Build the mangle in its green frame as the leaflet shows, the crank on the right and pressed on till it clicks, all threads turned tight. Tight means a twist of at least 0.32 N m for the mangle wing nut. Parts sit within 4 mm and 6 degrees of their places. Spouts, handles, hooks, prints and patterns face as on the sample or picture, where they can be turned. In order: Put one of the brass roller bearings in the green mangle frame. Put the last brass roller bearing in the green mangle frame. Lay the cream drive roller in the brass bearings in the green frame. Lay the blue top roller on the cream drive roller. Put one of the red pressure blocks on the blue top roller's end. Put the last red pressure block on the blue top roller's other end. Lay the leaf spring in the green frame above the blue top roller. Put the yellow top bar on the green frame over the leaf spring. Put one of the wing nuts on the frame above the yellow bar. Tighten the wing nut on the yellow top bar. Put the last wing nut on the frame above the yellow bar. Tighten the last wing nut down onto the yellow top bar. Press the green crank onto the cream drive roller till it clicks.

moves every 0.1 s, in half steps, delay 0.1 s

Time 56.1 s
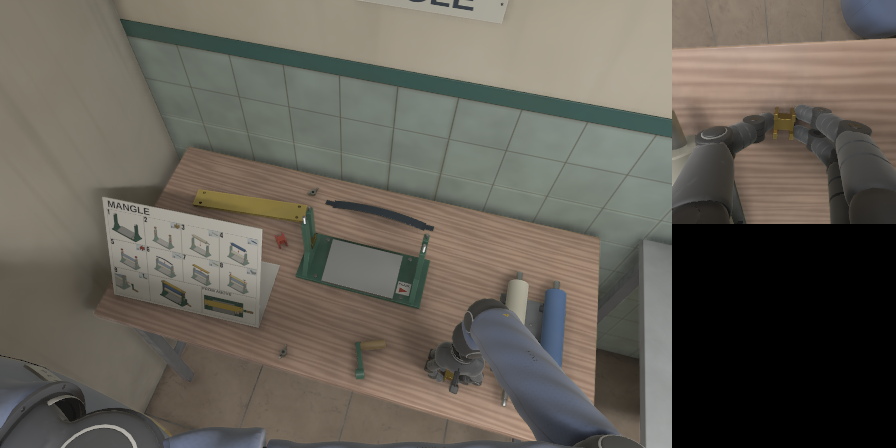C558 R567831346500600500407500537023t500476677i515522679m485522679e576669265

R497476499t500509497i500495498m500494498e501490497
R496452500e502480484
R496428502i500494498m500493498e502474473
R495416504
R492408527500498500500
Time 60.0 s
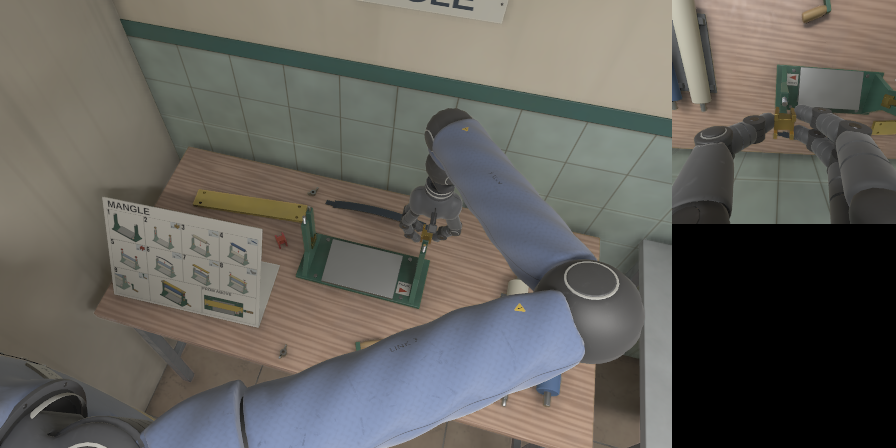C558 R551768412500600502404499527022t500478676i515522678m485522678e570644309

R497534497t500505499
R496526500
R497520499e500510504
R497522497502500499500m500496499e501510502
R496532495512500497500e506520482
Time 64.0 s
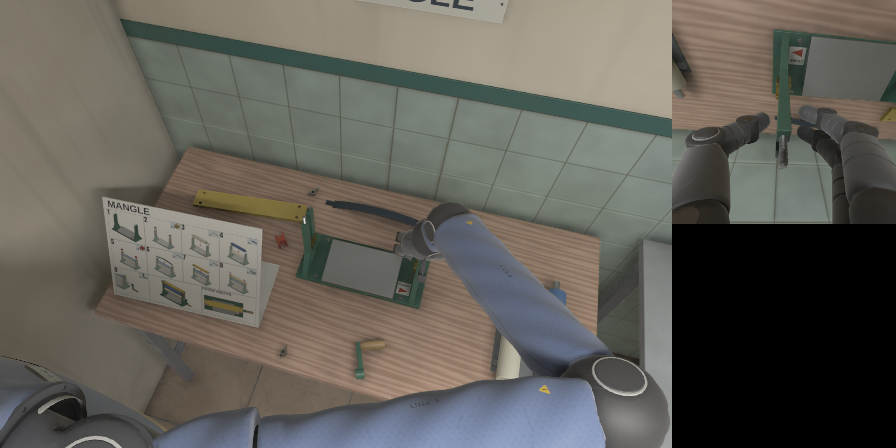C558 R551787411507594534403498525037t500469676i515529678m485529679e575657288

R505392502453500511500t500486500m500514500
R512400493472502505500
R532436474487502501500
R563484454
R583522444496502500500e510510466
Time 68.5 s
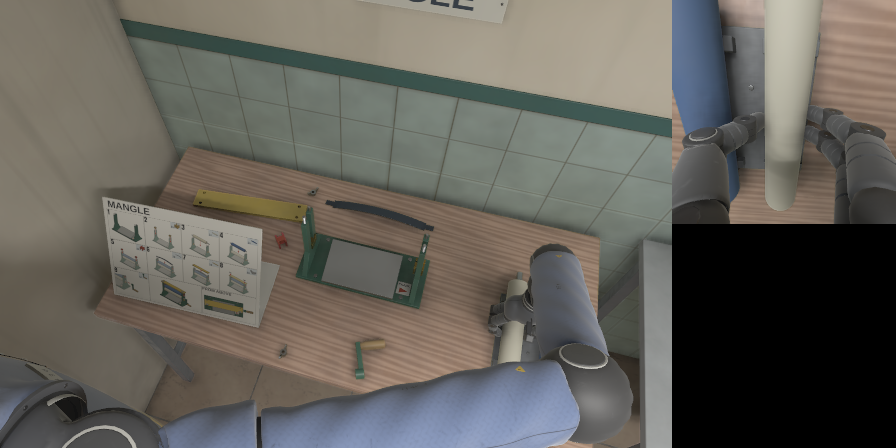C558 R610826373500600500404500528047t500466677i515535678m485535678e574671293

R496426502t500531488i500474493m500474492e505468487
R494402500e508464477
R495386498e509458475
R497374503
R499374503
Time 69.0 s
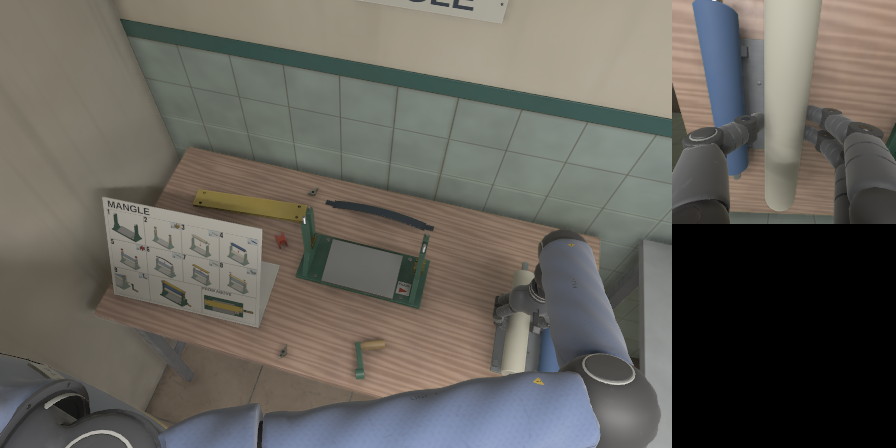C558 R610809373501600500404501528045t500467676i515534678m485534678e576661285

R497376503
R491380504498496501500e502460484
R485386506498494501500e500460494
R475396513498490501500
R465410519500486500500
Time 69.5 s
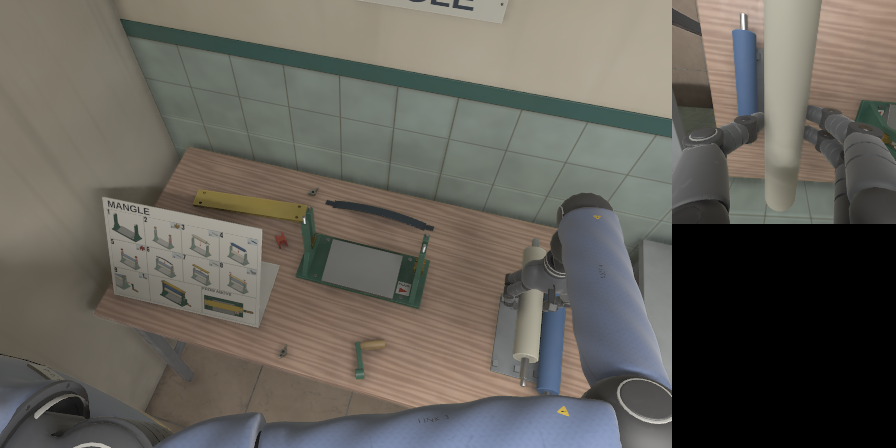C558 R609780374501600500403501526045t500467676i515534678m485534678e577650276

R454422525500480500500
R443434530500474500500
R429448533498468501500e496480532
R421460539498464501500e494478539
R411472545498460501500e494484544
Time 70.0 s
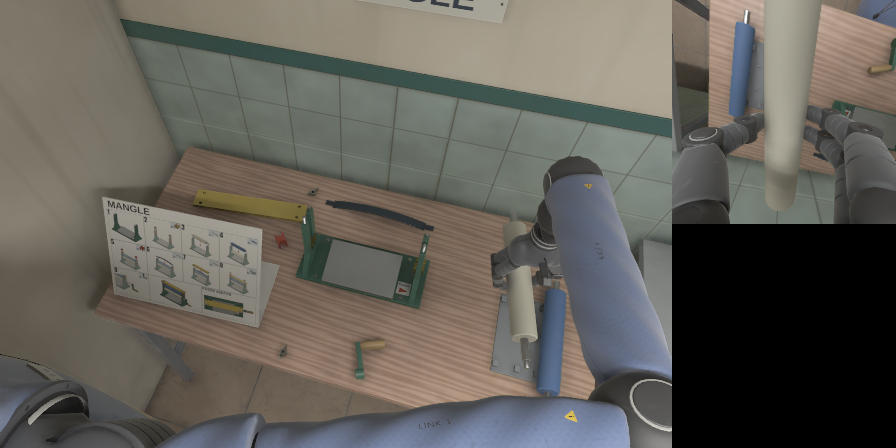C558 R599764379501600500400501510045t500467676i515534678m485534678e576644277

R403482549500456500500e493490551
R396486552501452502500e490490560
R393488550501452502500e489488558
R393490550501452502500e486490566
R396490552500452500500e484492571
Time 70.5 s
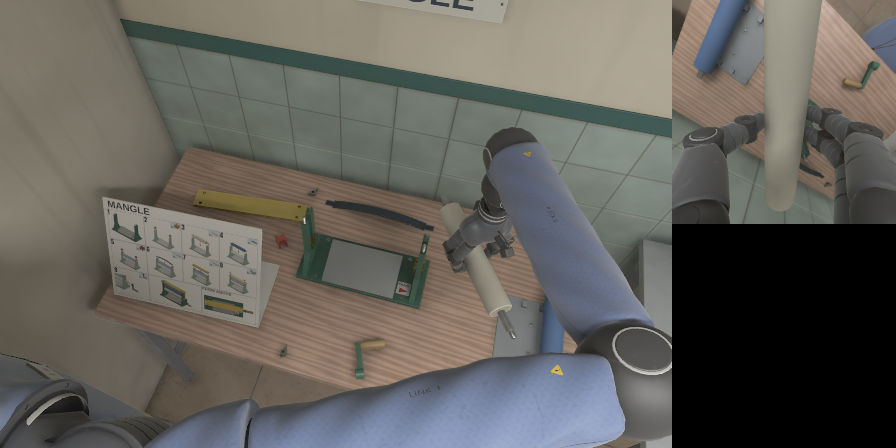C558 R572761393501600499406501467045t500467676i515534678m485534678e574639289

R396490552500452500500e482492572
R394488552501452502500e478488574
R396490552501452502500e477490575
R396488552501452502500e473490576
R394488552502452499500e468488580
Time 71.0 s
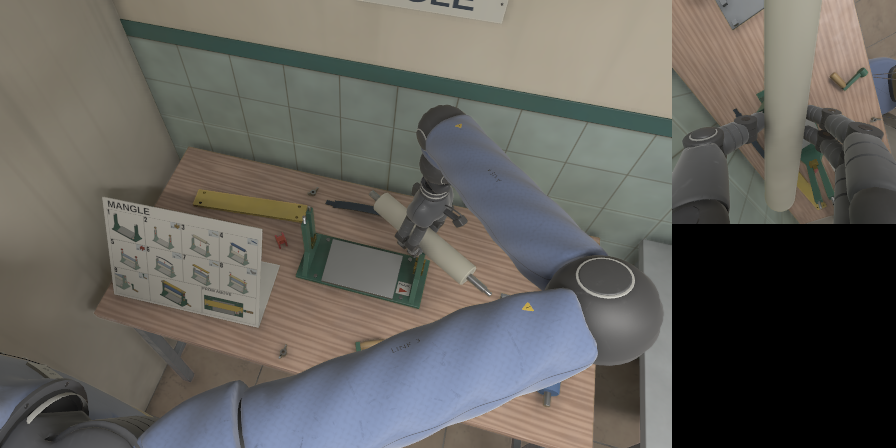C558 R545761407501600499429500429045t500467676i515534678m485534678e569636308

R395490550502452499500e464492582
R401488547501454502500e465494577
R412492543501460502500e467496568
R437506530501472502500e473504555
R463522515500484500500e484516535
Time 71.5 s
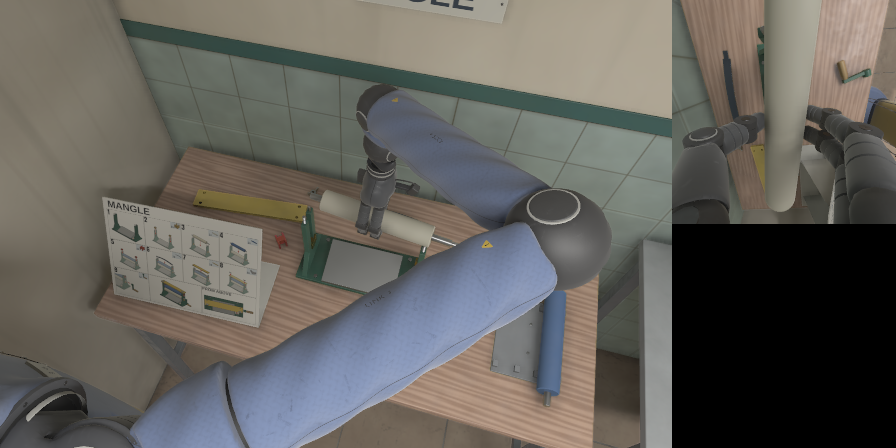C558 R520761421501600500464500407045t500467676i515534678m485534678e560633328

R486526503500494500500e494522518
R497522497e498520510
R498508496503500501500e501514502
Re500506500
R496488500
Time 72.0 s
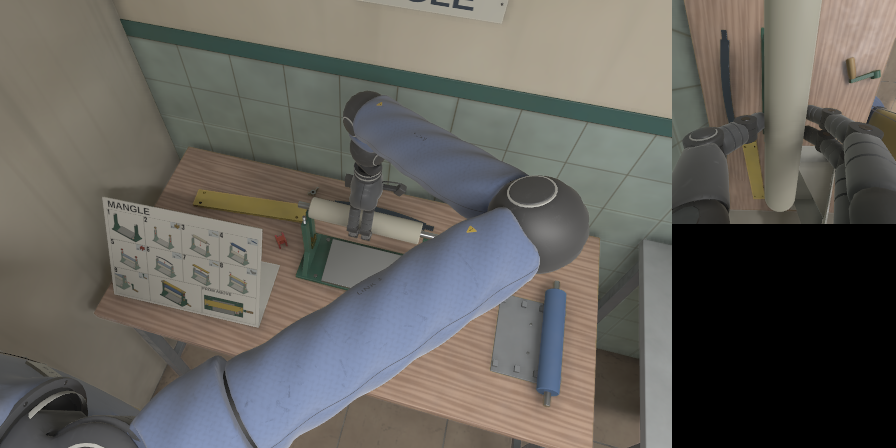C558 R515768423501600499471500404045t500467676i515534678m485534678e558636333

hold
hold
hold
hold
hold
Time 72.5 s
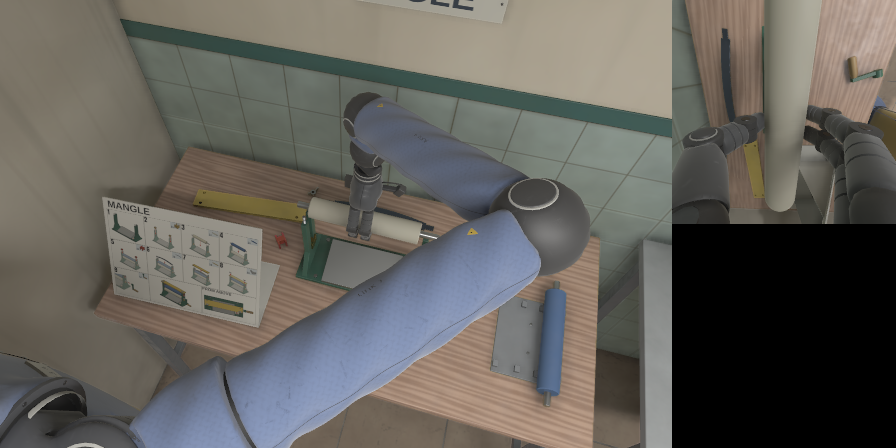C558 R515769423500600500471500404045t500467676i515534678m485534678e558637333

hold
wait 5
R499504498499500498500
R499518498498500496500
R499530498e493520516
R497534499e493524516
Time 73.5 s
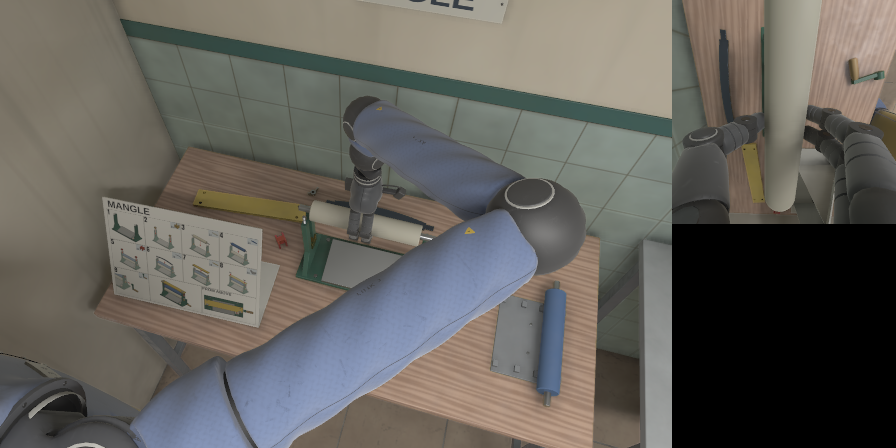C558 R515772423502600500471500404045t500467676i515534678m485534678e558638334

R497534497e495524513
R497532497e496524510
R497542497e495532513
R498558496e496538512
R497564499
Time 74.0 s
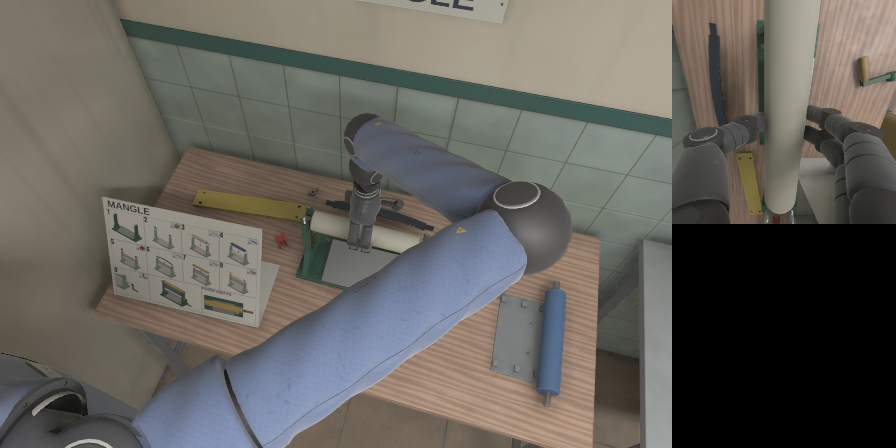C558 R515785423502600499472500404045t500467676i515534678m485534678e557644337

R497560499
R495546498
R498532496
R497524497
R497520499
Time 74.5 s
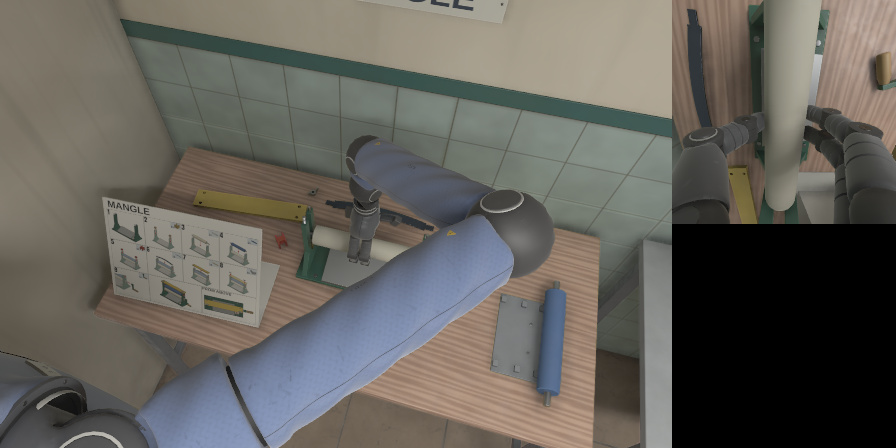C558 R515801423502600499472500404045t500467676i515534678m485534678e555654340

R497518499
R497516499
R497506499
hold
Ri500474491
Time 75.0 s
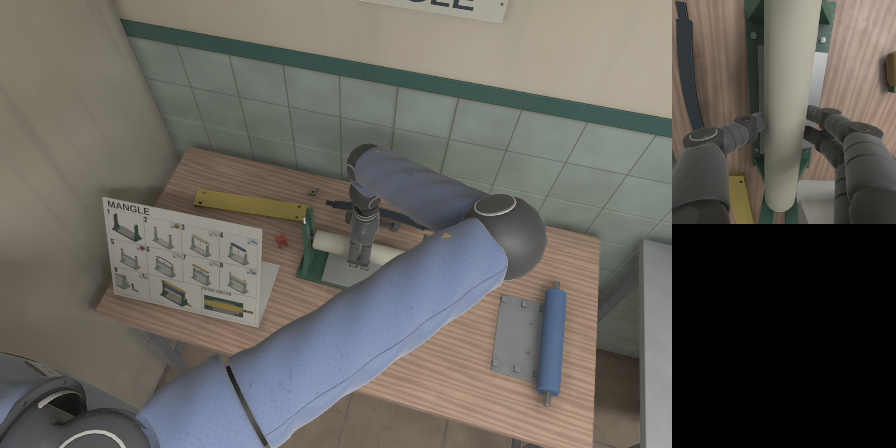C558 R515807423502600499472500404045t500467676i515534678m485534678e554658342

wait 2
R497496499t500517495i500485496m500486497
Rt500502500i500499500m500499500
Rt500499500i500501500m500501500
Rt500498500i500502500m500503500
Rt500497500i500503500m500503500
Rt500493500i500506500m500506500
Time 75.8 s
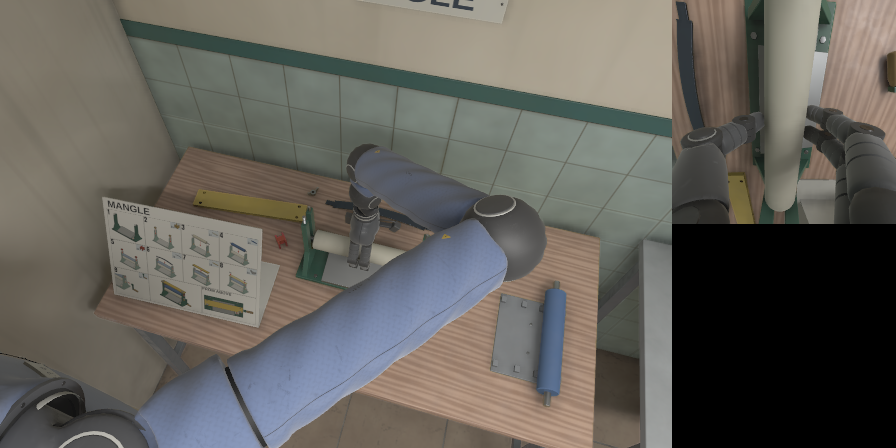C558 R515806423502600500472500404050t500464677i515536679m485537679e554658342

Rt500493500m500504500
Rt500495500
hold
hold
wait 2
R497476499i500500499e499484503
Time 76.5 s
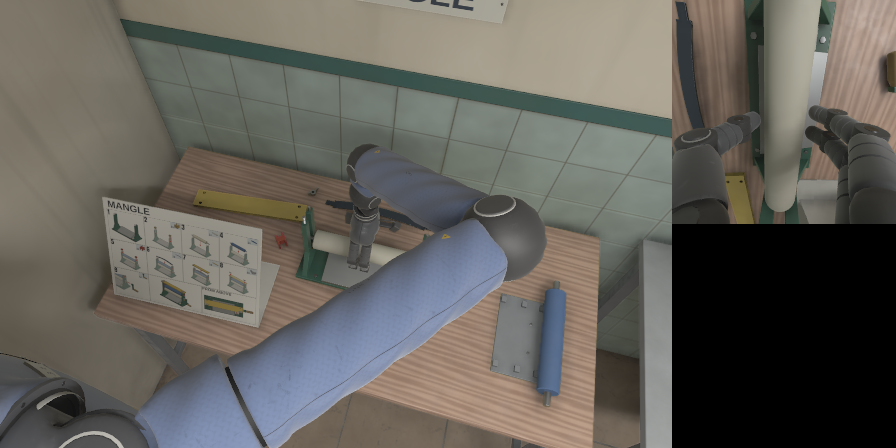C558 R515807423502600500472500404062t500457677i515542679m485541679e554658342

R497450499t500497500i500503500m500504500e505470496
R496418500
R497402497
R497386499i500501500
R497382499e506440482
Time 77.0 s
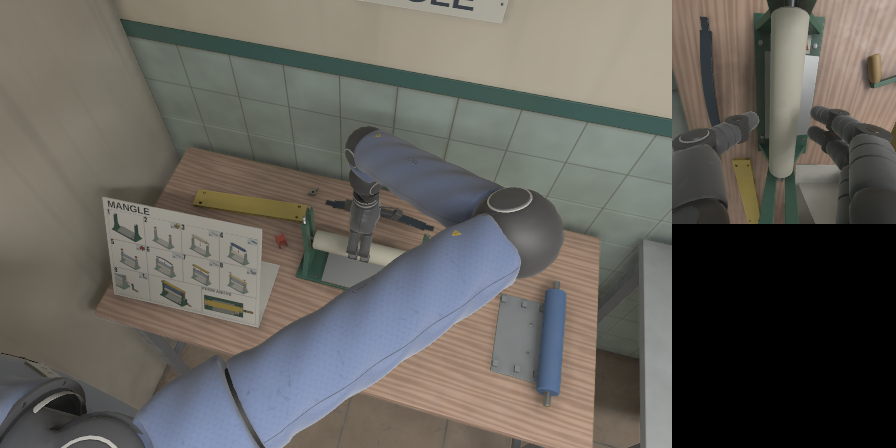C558 R515789423502600500471501404067t500455677i515544678m485544679e556649338

R497382499e502434484
R498384501
R502392499
R507402495498504501500
R518418491498508501500
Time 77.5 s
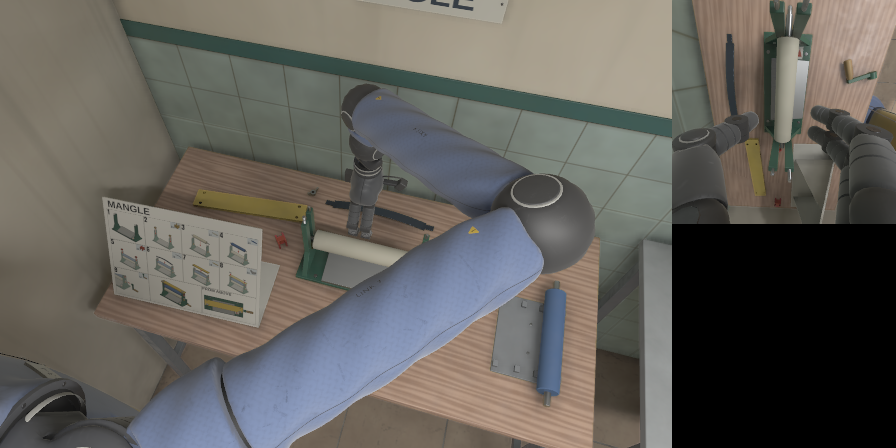C558 R516760423502600500471501404067t500454677i515545678m485545679e558633332

R526436485498510501500
R535456481499514498500e511482469
R543472478499518498500e514490466
R553488472500522500500e517502463
R562504468500524500500
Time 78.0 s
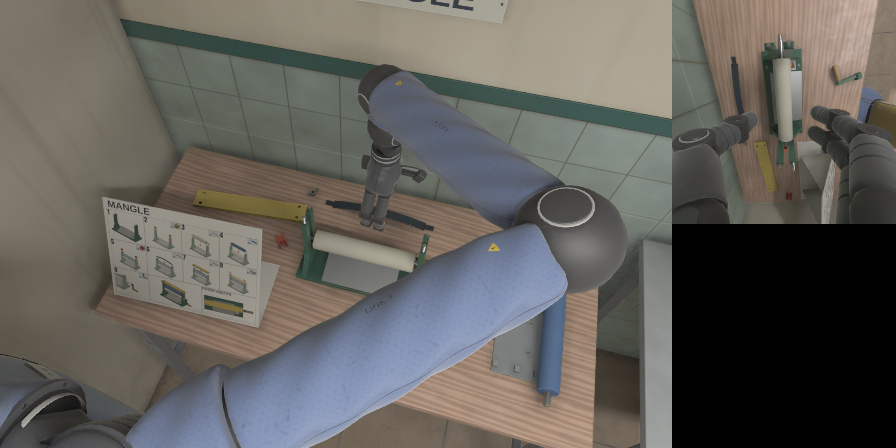C558 R525748418502600500459501409067t500454677i515545678m485545679e562626323

R574524463500528500500
R580538458500532500500
R584546457500534500500
R586550456500534500500e520532455
R588552455499534498500
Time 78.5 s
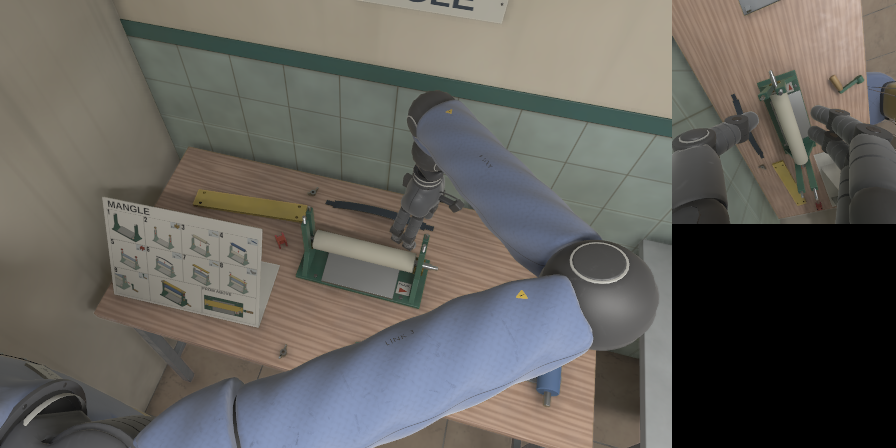C558 R544755409501600499438500421067t500454677i515545678m485545679e568633309

R588550455499534498500
R588552455500534500500
R588550455502534499500
R587552453501534497500e512534465
R588552455501534497500e509532470
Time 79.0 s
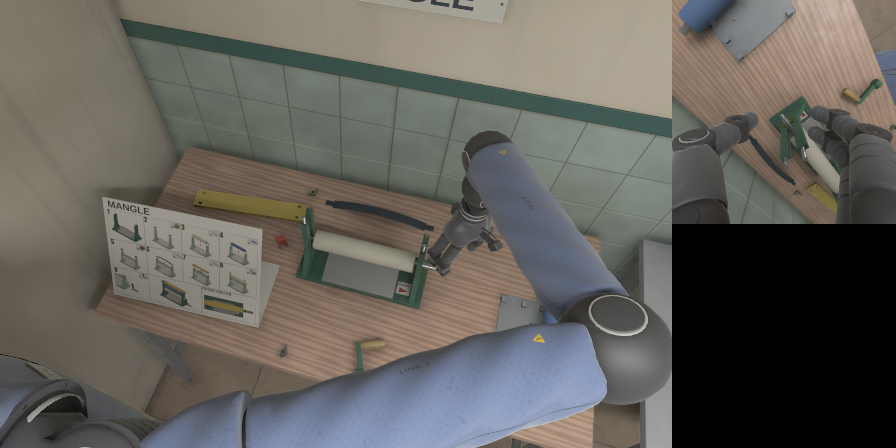C558 R570771397500600499415500447067t500454677i515545678m485545679e573642297

R588550455500534500500e508532473
R588550455500534500500e507532475
R588550455501534497500e505532481
R588550455501534497500e505534485
R588550455502534499500e503536490
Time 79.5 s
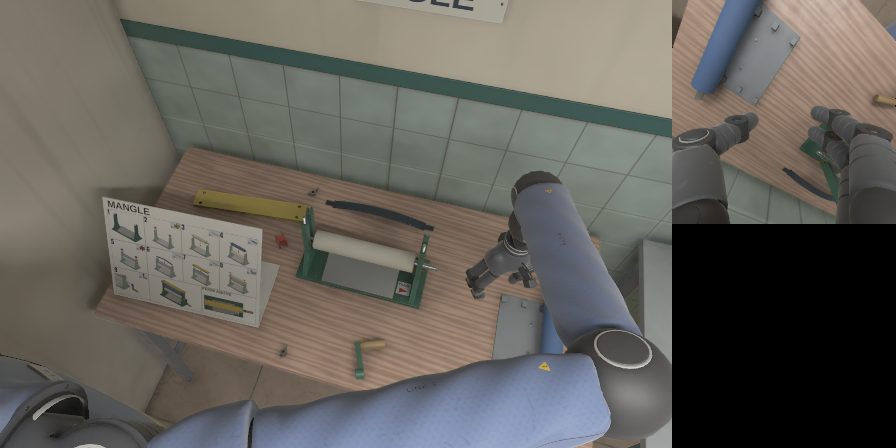C558 R594786385500600499403500475067t500454677i515545678m485545679e575649290

R588550455502534499500e501534497
R589552455501534497500
R588550455501534497500
R586548456501534497500
R580544458501532497500
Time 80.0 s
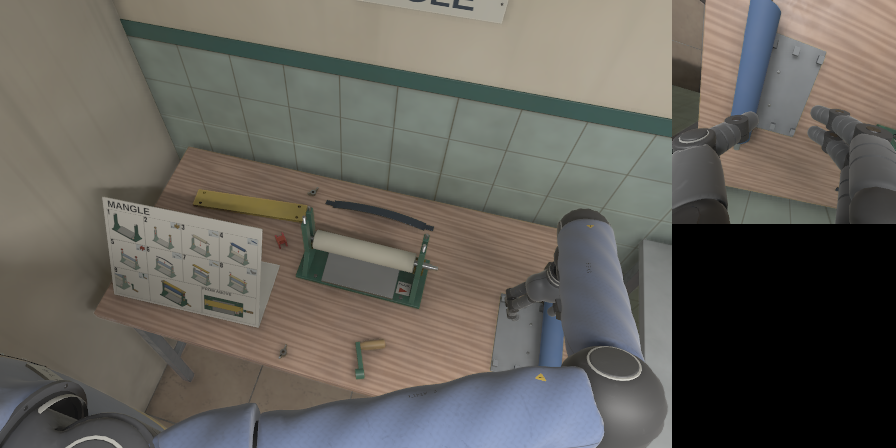C558 R618800374499600499400499507067t500454677i515545678m485545679e575658288

R570538465501526497500
R555530471499520498500
R539520480501516497500
R526514485501512497500
R513504488
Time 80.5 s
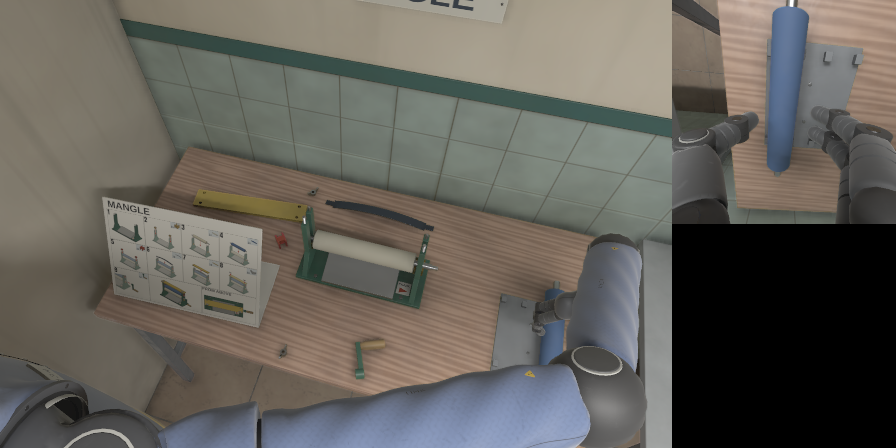C558 R634810367500600500404500527067t500454677i515545678m485545679e574666290

hold
hold
R496496500500500500500
hold
hold
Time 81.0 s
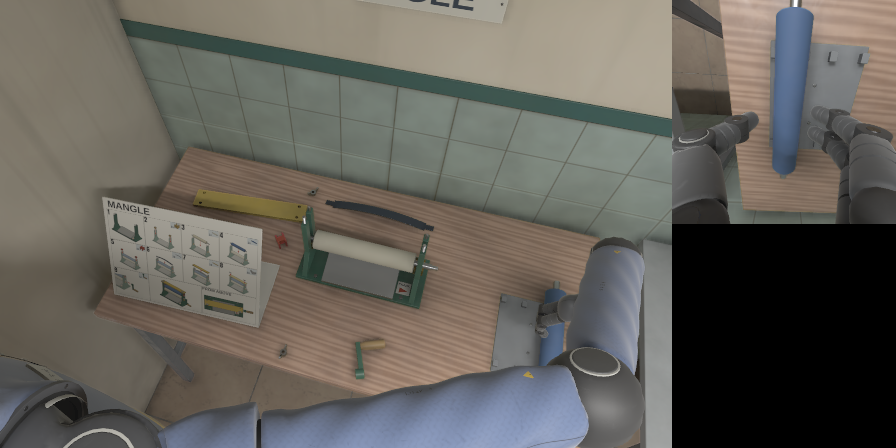C558 R635810366500600500404500528067t500454677i515545678m485545679e574667290

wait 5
R497494499
hold
hold
R497496497
Re495502519
hold
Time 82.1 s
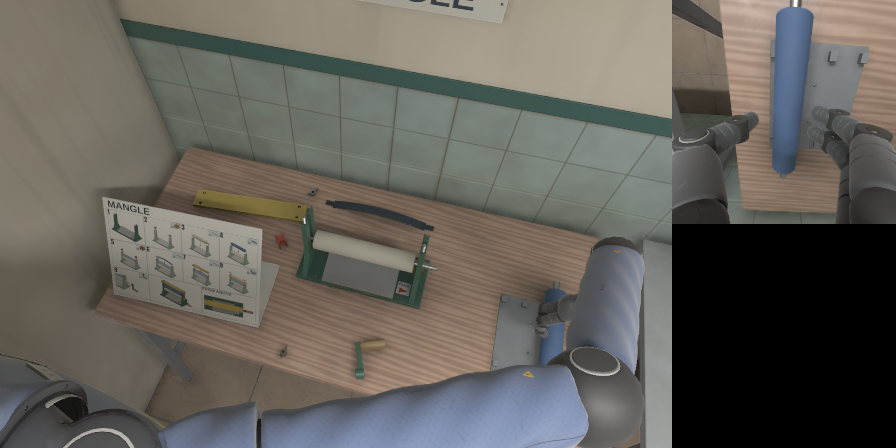C558 R635810366500600500404500528067t500454677i515545678m485545679e574667290

hold
R493518499
R489540500i500499500m500499500
R487554501t500506499i500495499m500495499
R492554501t500503500i500496500m500496500
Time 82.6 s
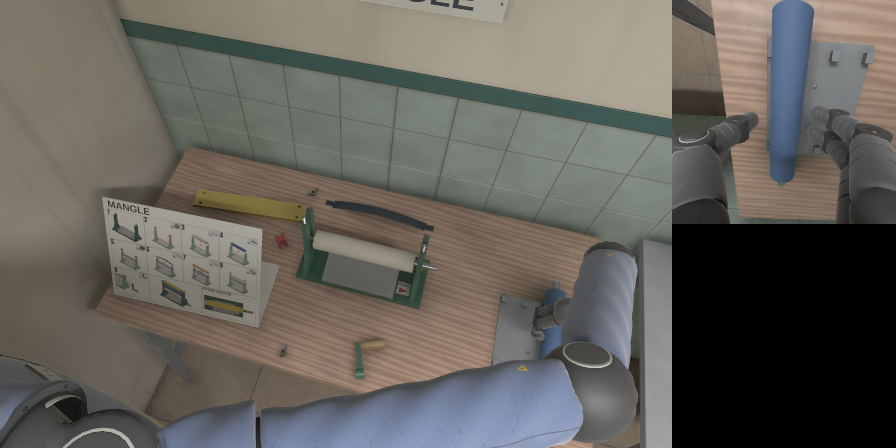C558 R634816366500600500404500528067t500454677i515544678m485544679e574668293

R495546498t500505500i500495500m500495500
R496534495t500504500i500495500m500495500
R497516497t500505500i500495500m500495500
Rt500505500i500495500m500495500
Rt500505500i500495500m500495500
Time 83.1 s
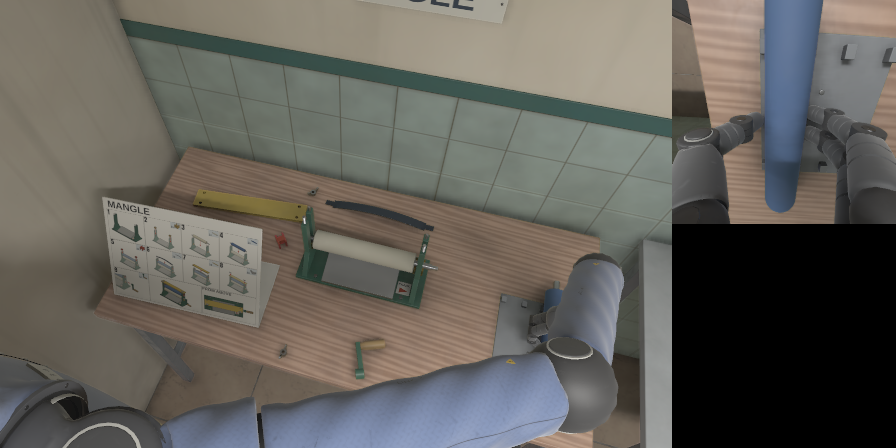C558 R633827366500600500404500528053t500462676i515537678m485537678e572676296

Rt500505500i500499500m500499500
Rt500501500i500499500m500499500
Rt500512497i500490498m500490498
R496492500t500523493i500480495m500480495
R496474500t500530488i500475492m500474492
R497450499m500476492
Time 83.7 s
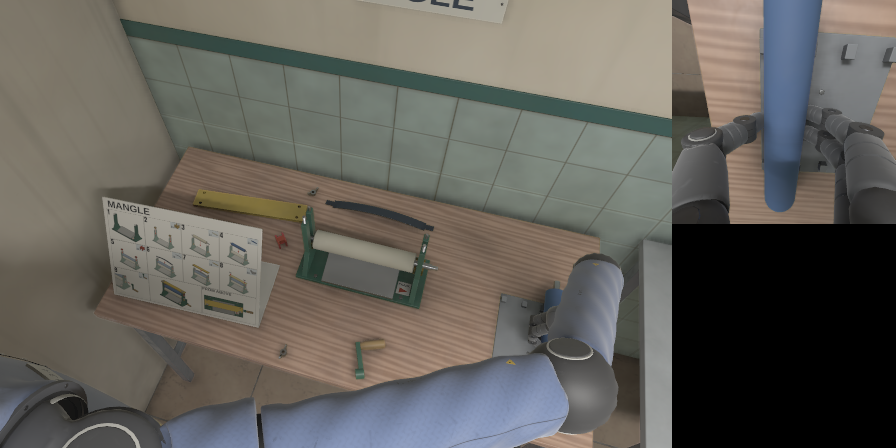C558 R633826366500600500404500528046t500466676i515534678m485534678e572675296

R498422501502504499500t500532488i500475492m500474492
R496396500500510500500t500531488
R495382498500518500500e509452479
R496374500500524500500e506450478
R496374500500526500500e507456480
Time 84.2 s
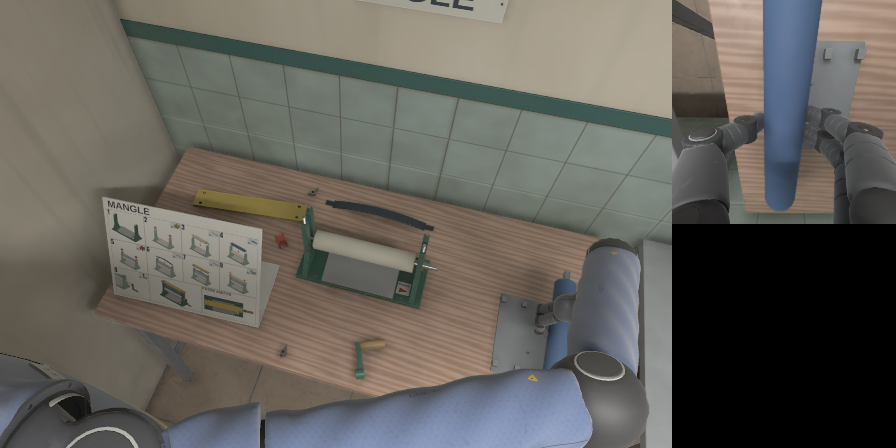C558 R633809366501600500406500535044t500466676i515533678m485534678e575665288

R493376503500528500500
R483386507499528503500
R473396513499528503500
R458408519500528500500
R445420523500528500500e497478499
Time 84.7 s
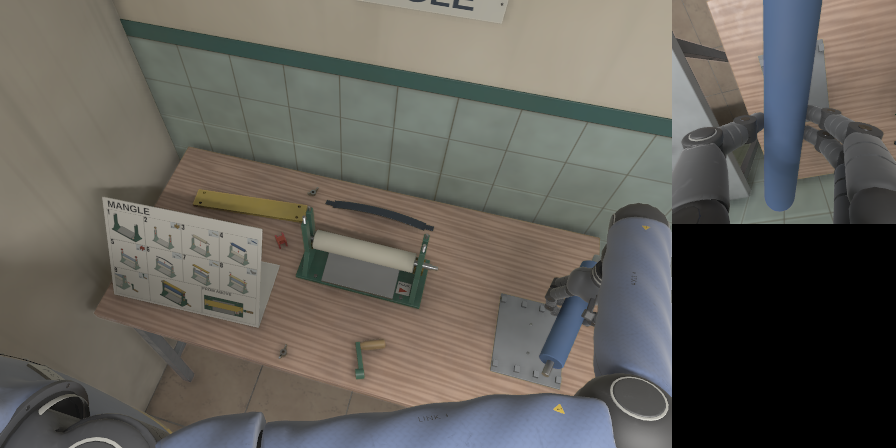C558 R631781368500600500418500557044t500466676i515533678m485534678e577654278

R429434532501526502500e497480510
R418446538498526501500
R408458544500526500500
R399466548501528502500
R394472548501528502500
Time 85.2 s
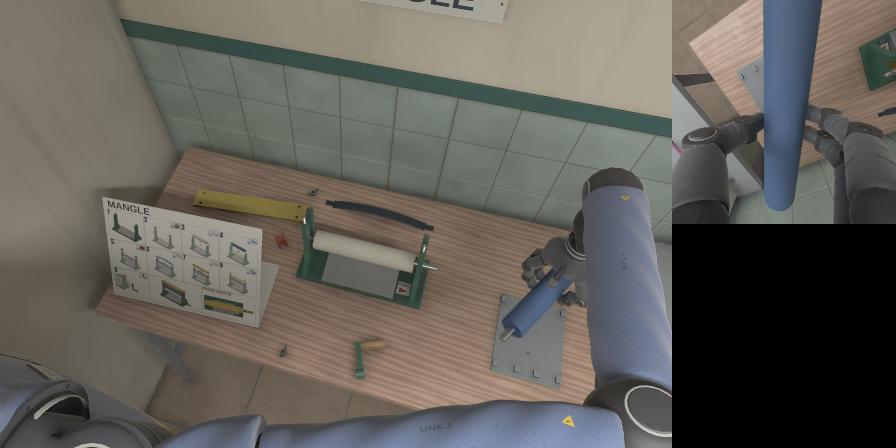C558 R615768375501600500432501573044t500466676i515533678m485534678e577649276

R392472549501526502500
R391472549501526502500e494482544
R392472549499526503500e493470551
R391470549499528503500e492478553
R392470549501528502500e491486551
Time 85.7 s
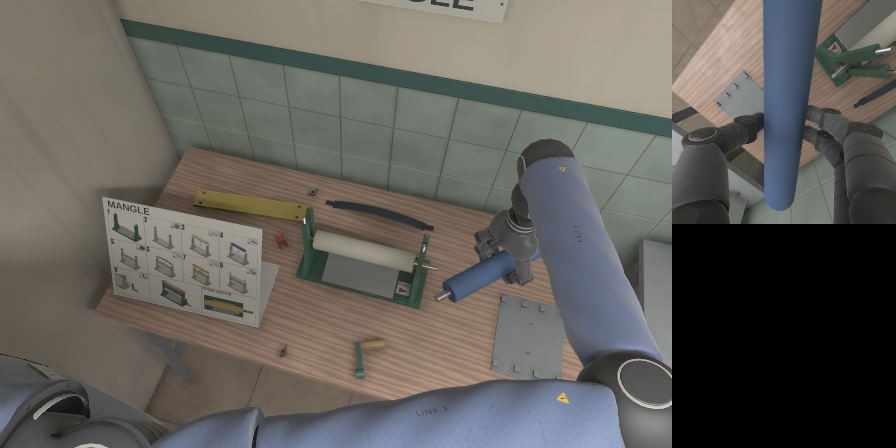C558 R586763389501600500454501589044t500466676i515533678m485534678e576646284

R392472549500526500500e487474562
R394472548500526500500e485470563
R392470549501526502500e484484565
R394470546501528502500e483490563
R394470548501528502500e477470570
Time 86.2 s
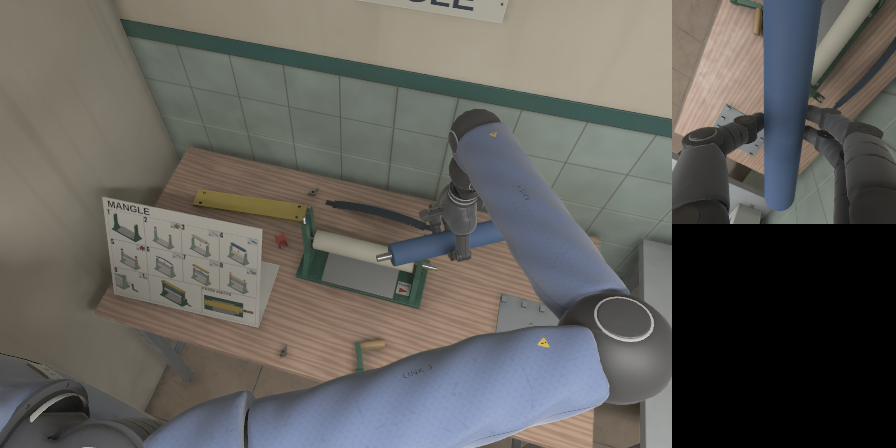C558 R558758402501600499478501598044t500466676i515533678m485534678e572641298

R392472549501526502500e471468577
R394468548500526500500e472482574
R394470546500526500500e470490575
R395474545501526502500e461468579
R401482543501526502500e462470572
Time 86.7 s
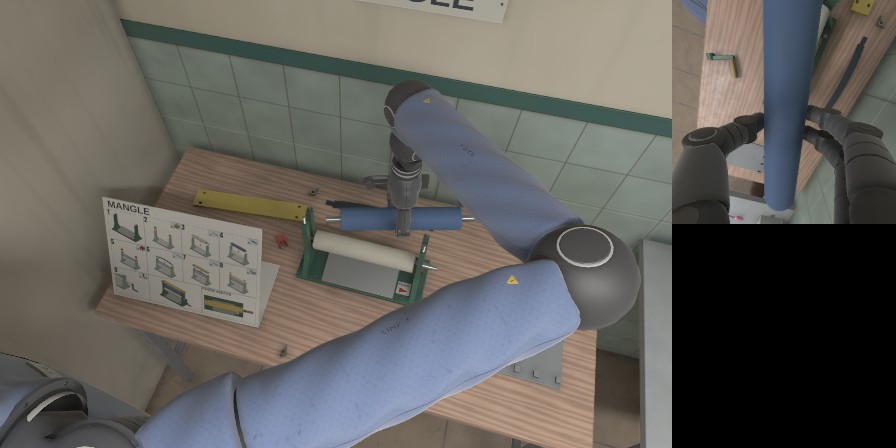C558 R531753415501600499503501600044t500466676i515533678m485534678e566635317

R425502533501526502500e471500560
R452530520501524502500e482528544
R479552507500520500500e492538527
R496554500500516500500e499538513
R501540497e499530509
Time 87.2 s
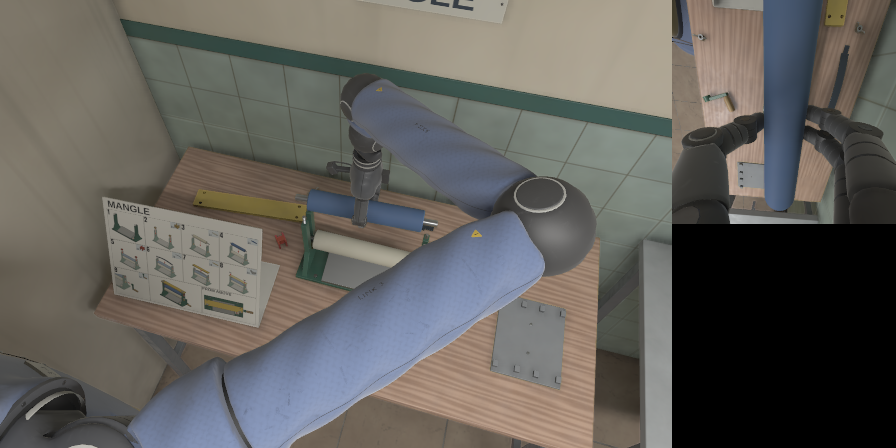C558 R514760423500600498524501597044t500466676i515533678m485534678e559635332

R498526496503504501500e500520504
R495506498
hold
hold
hold
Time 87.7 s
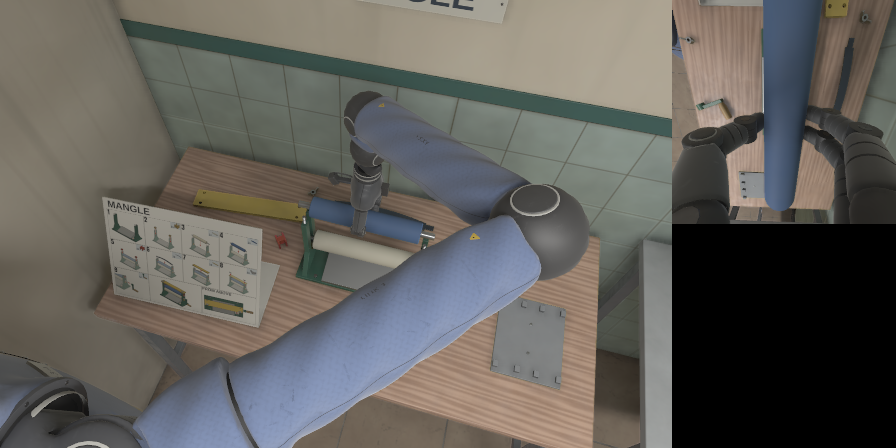C558 R514769423500600499529501596044t500466676i515533678m485534678e559639333

hold
hold
hold
R497490499
hold
hold
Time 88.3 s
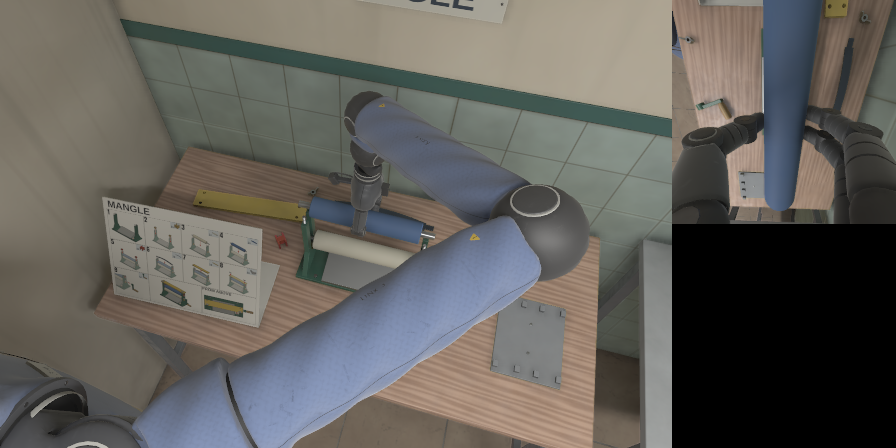C558 R514769423500600499529501596044t500466676i515533678m485534678e559639332

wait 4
R497500497498500496500
R496514495498500494500
R494528496
R497532499
R499530498
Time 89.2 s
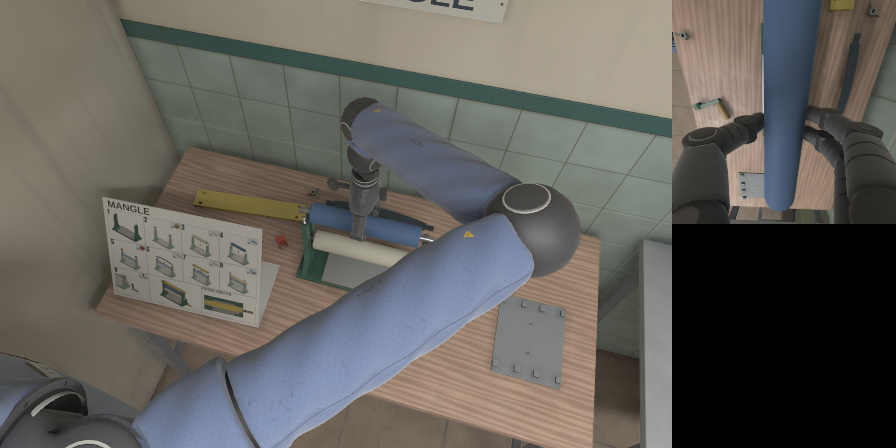C558 R514775422502600498529501596044t500466676i515533678m485534678e558642335

R498526496e497522508
R495532498e496520510
R495540498e493530514
R497540497e496526510
R499532498
